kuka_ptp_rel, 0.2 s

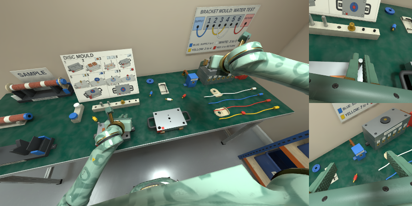R joints 76 75 -66 129 64 -98 -72, 529 -389 292, 76 -31 -56, -39 -92 -1, 110. L joints 10 12 -37 123 7 -82 -125, 473 82 83, 80 -14 -58, -17 -99 0, 11. Torso joints 310. Base. Head -12 51. Camera 151 -16 560, 62 -13 -78, -21 -98 0

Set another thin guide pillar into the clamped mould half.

R: PTP_REL {A1 0.01, A2 0.01, A3 0.01, A4 0.05, A5 0.03, A6 -0.05, A7 0.04}
L: PTP_REL {A1 -0.32, A2 0.41, A3 -0.28, A4 -0.48, A5 -0.71, A6 1.05, A7 0.30}
L: GRIP(0.8)
